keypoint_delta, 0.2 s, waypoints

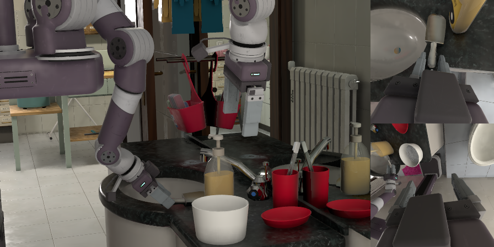R 99 194 1169, -8 96 27, 27 28 -92, 94. L -65 479 1598, 63 70 35, 26 23 -94, 34. Camera 1377, -1 17 99, 100 3 0

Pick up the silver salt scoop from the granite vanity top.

R500500500 L499506501499500500499500500
